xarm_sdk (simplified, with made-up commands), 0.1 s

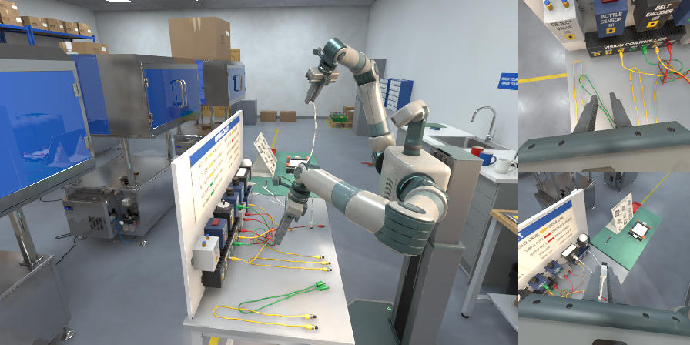R 471 -166 1479, 30 -53 -79, -87 -50 1, 15. L 576 330 1057, 34 0 -94, 1 -100 0, 30. Base. Camera 542 1183 1623, 11 -93 -35, -99 -12 0
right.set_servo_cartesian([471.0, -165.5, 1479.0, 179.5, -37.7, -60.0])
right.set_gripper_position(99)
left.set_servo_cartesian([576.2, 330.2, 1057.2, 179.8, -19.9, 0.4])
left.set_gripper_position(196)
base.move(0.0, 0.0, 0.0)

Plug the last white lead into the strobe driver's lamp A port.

right.set_servo_cartesian([478.4, -197.9, 1425.0, 179.5, -38.0, -64.6])
right.set_gripper_position(1)
left.set_servo_cartesian([575.9, 330.3, 1057.4, 179.8, -20.0, 0.4])
base.move(0.0, 0.2, 0.0)
